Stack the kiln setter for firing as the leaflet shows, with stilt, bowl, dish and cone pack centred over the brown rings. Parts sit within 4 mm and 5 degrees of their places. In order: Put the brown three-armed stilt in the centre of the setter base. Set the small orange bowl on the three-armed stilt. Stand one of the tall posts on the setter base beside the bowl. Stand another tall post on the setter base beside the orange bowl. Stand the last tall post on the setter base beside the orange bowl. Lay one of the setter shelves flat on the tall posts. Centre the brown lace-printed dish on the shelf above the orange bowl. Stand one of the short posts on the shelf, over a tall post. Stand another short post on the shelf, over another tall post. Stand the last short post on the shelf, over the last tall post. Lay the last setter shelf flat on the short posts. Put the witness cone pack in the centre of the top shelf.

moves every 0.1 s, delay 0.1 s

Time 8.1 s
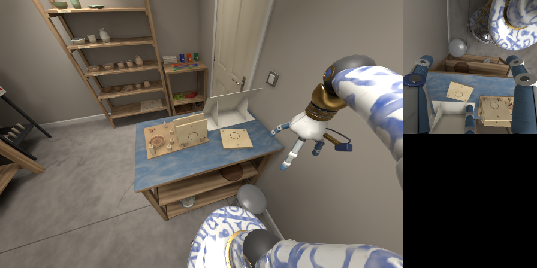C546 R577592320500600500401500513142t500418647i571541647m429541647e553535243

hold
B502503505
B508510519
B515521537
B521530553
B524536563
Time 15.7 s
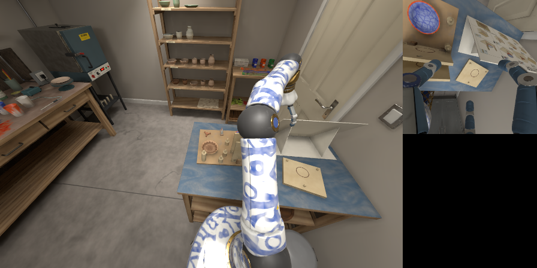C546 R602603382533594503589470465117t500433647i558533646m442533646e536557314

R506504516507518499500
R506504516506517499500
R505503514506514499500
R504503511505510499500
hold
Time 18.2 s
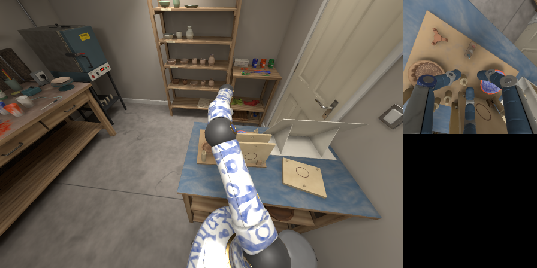C546 R537645413511598517599490497031t500473645i519511645m481511645e516575323

R453530513502487504500t500514496i487492494m513492494
R454527514502488503500t500499501i502501501m498501501
R463521513502490502500t500496502i507504503m493504503
R473515510502493502500
R485507505501496502500
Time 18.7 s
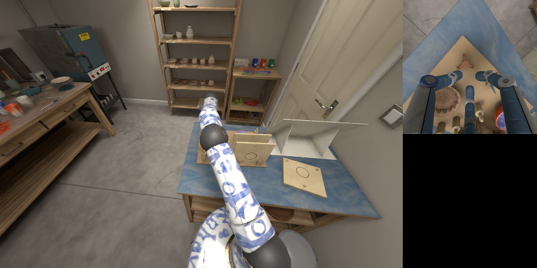C546 R515659420502598520598494518031t500475646i520511646m480511646e512585326

Ri502501500m498501500
R500500500
R500500500
R500501501
R502509503500499500500
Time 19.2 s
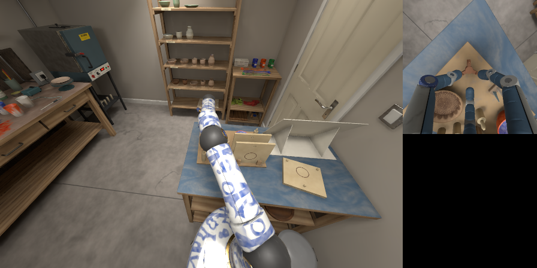C546 R512660421501598521598495520036t500474647i522513647m478513647e512587328

R503517506500497500500
R502523505
R501524503
R501521501
R500516500
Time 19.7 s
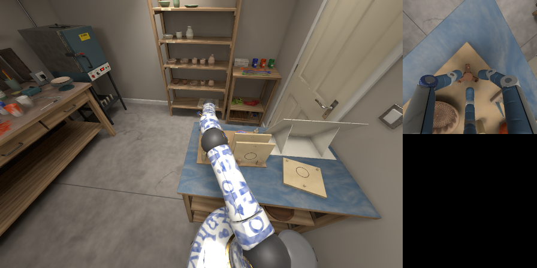C546 R513670423500598521597495523036t500474647i523513647m477513647e513593330

R500509500
hold
hold
Rt500505500i496497500m504498500
hold
Rt500505500i496498500m504498500
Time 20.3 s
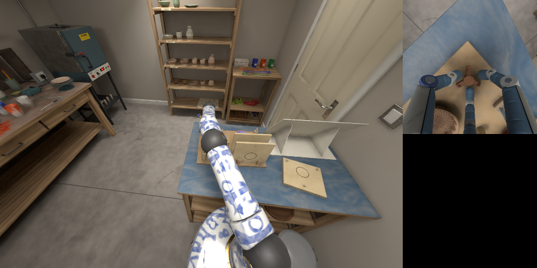C546 R513673423500598521597495523034t500475647i522513647m478513646e513595331

Rt500505500i495498500m504497500
Rt500505500i496498500m504497500
Rt500505500i496497500m504497500
Ri496497500m502499500
Rt500500499i495497500m499500500
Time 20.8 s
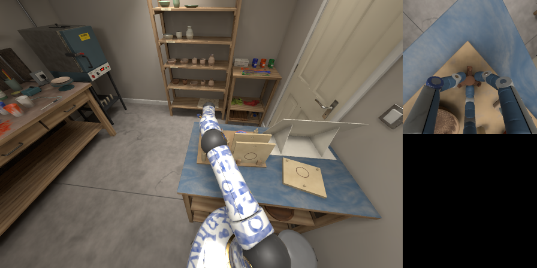C546 R513673423500598521597495523020t500483647i515509647m484509647e513595331

Rt500502499i499499499m502499499
Rt500507497i494496496m508495496
Rt500511495i489494493m514492493
hold
Rm512492494
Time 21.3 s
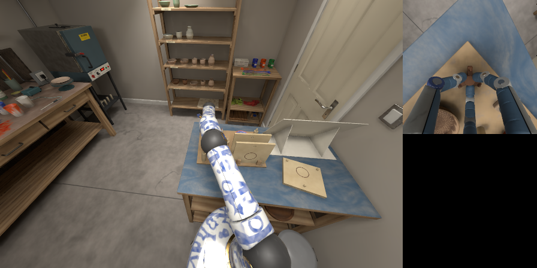C546 R513673423500598521597495523015t500485646i512507645m485509646e513595331

Rt500508496i494498498m511492494
Rt500509496i493497497m512491493
Rt500510496i492497497m513490493
Rt500511495i491496496m514489492
R501493499t500512494i490496495m515489491
R502479499t500513494i489495495m516488490
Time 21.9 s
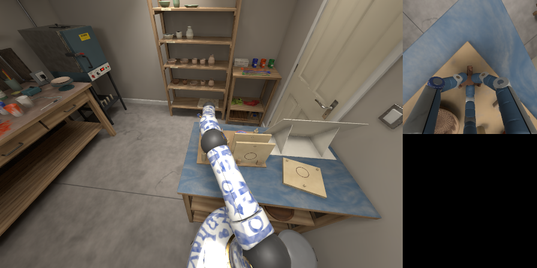C546 R513673423500598521597495523013t500485646i511506645m485509646e513594331

R505462496e499481493
R511451492
R519450487
R527453483501501500500i489495494m516487490
R533458479
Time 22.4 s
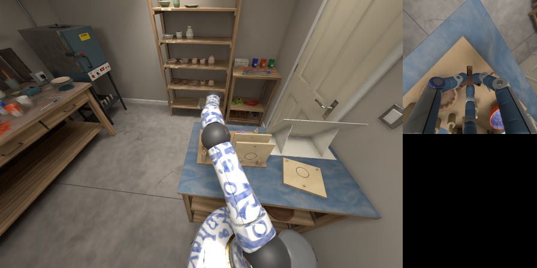C546 R519652419500598521597495522013t500486646i510506645m486509646e513583326

R537463477500501499500
R542468476500501499500
R545472475500501499500m515486490
R546475474500501499500
R548478474500501499500e514478483
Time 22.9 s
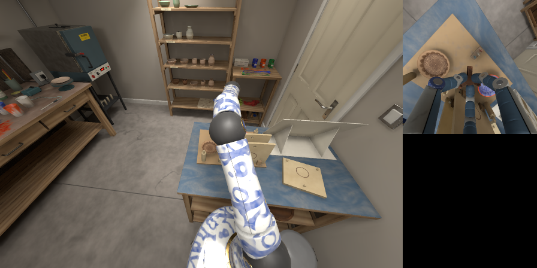C546 R539634407501597523598494521013t500486646i510506645m485509646e518563315

R548481474
R548483475500502500500
R550485475
R551488475500501499500
R551490475500501499500
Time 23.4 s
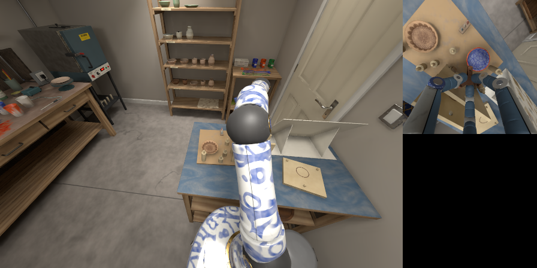C546 R565625393501597524598494519013t500486646i510506645m485509646e528552307

R551492475
R552494475499502500500
R552497475
R551501475t499513493i491496494e518499501
R550506474499501500500e518501503
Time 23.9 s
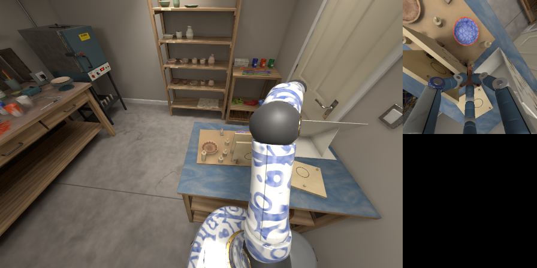C546 R592622380502597524598494517013t500486646i510506645m485509646e539548303

R548512473499502500500e520503503
R548517472499502500500t499512494i491495495m516486489
R545523471
R541529472499501500500
R538533473499501500500t499513493
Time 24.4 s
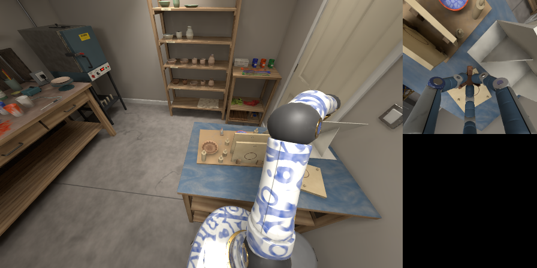C546 R616631365502597523599495515013t500486646i510507645m485509646e550550304

R537535474499501499500t499513494
R535538474499501499500t499512494i492495496
R533540476499501500500t499512494
R532541477t499513493m517486488
R531541478t499513493m517485488e527520509
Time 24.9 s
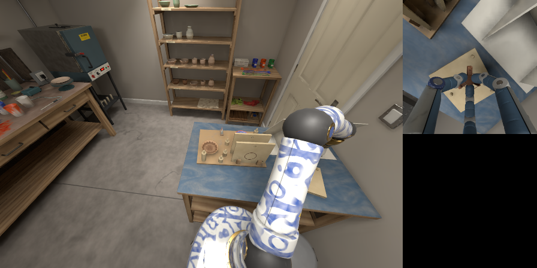C546 R635651352502598521599496513012t500486646i510506646m485508646e564556309

R527537480t499512494m516488490
R521530485t500508496i487492491m512496494
R513518491
R506508496t500506497i495497496m506496496
Rt500502499i500501500m501498499
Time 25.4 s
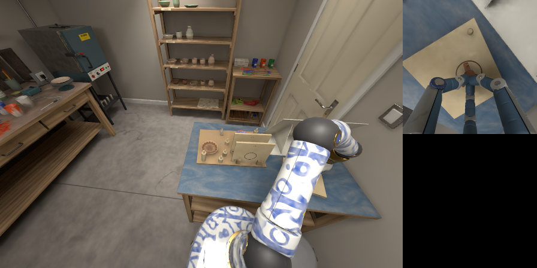C546 R646666344502598521599496513000t500491644i505502642m493505643e576565312

R500499500500501499500t500501500i502502501m500499500
hold
hold
R500500499504501500500
R500502498508502499500
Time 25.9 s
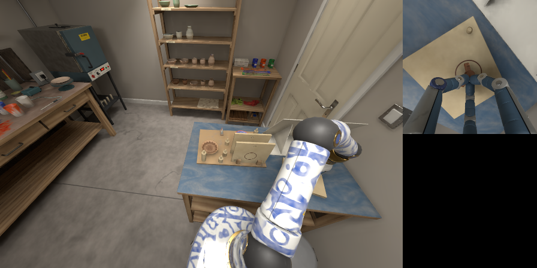C546 R646666344503598521599495512002t500491644i507504643m492505643e576565312

R500502496510503499500
R499502497510504499500
R500503497510504499500
R500503497511503499500
R500503497511503500500
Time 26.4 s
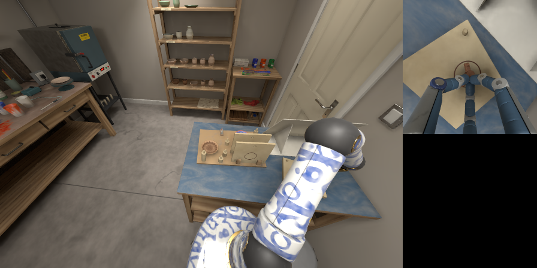C546 R646668343506592538599491505002t500491644i507504643m492505643e579561305

R500502497511503500500
R500502497510503500500
R499503497510503500500
R499503497511503500500
R500503497511502500500
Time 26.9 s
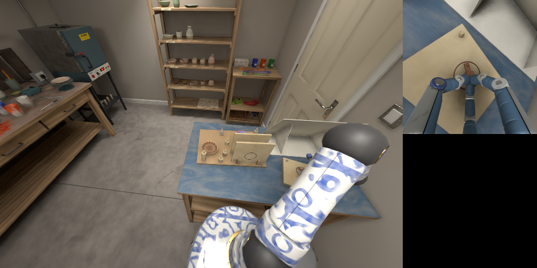C546 R646669342509584554600490498002t500491644i507504643m492505643e584558298

R500503497509502500500
R500503498506502500500
R499504498
R499504498t500500499m500499500
R499503499t500498501i502501501m499500501
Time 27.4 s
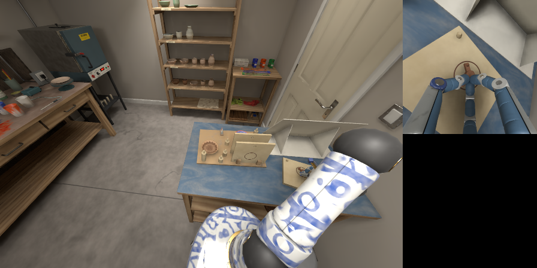C546 R646671341511577563599491494002t500491644i507504643m492505643e588559294

Rt500495501i505503502m496502502
Rt500493502i507504503m494503503
Rm495503502
Rt500497501
hold
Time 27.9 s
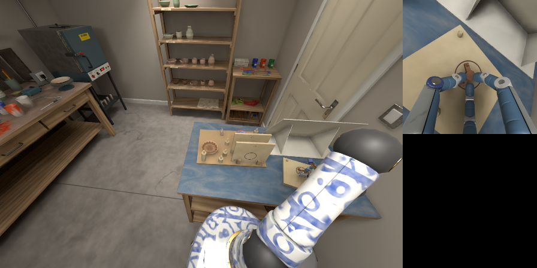C546 R646671341511577563599491494016t500483646i514508646m486508646e589559294

hold
R499484500
R497468502500499500500t500497500i503502500m497502500
R489456508498497499500t500491500i508504500m492505500
R481453516497495498500t500487500i512507500m488507500
R473454523496493497500t500484500i515508500m485508500
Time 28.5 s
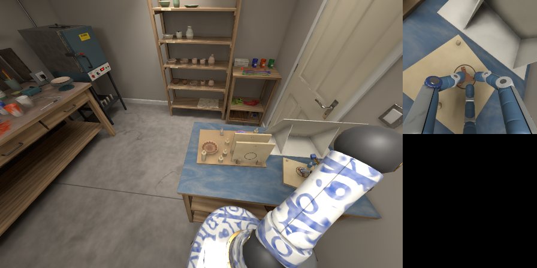C546 R644660343510577562599490496024t500479646i517510646m483510646e582553291

R469457526495492497500t500483500i516509500m484509500
R467461529494491497500t500483500i516509500m484509500
R466464531494490497500t500483500i516510500m484509500
R463467533493490497500t500482500i516510500m484509500
R463470534492490497500t500482500i516509500m484510500
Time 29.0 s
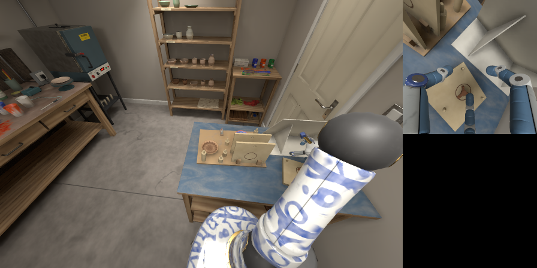C546 R628638356506582556598485511076t500453647i540523647m460523647e564543287

R462472537492489497500t500483500i516509500m485509500
R461476537491489497500e480502514
R459481539490489497500e481506521
R457487540488489497500
R458496541487489497500
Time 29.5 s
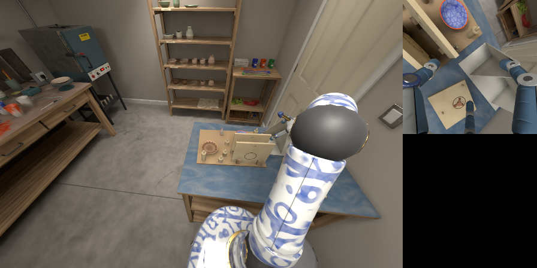C546 R607625375502590543593483533121t500431647i559535647m441534647e553543292

R458504540487489497500
R459514539486489497500
R461523537486489497500
R464532535487490498500
R468538532489490499500
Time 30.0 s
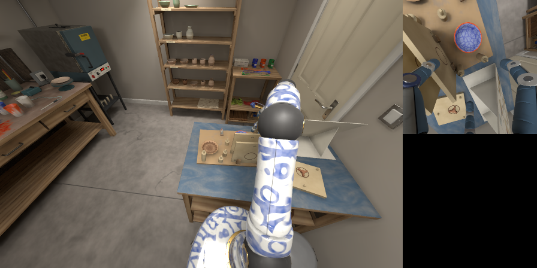C546 R586629394501598519584489554123t500430647i560535647m441534647e547556312

R474543528491491500500
R480544525492492501500
R486539519494494501500
R491530514496496501500
R496516507
